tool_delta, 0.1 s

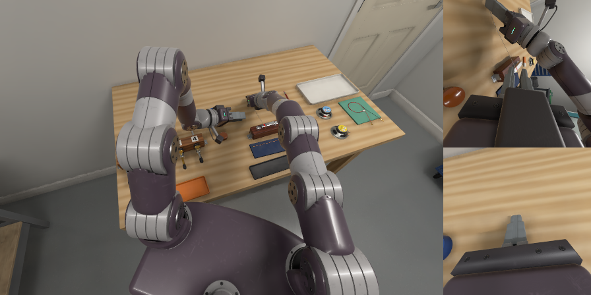R 140 687 714, -25 64 73, 94 0 33, 0. L 77 599 518, 85 37 38, 49 -82 -29, 15. Camera 1564, 0 85 53, 100 0 0

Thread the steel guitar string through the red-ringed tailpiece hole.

R503500504500500500500 L500500500
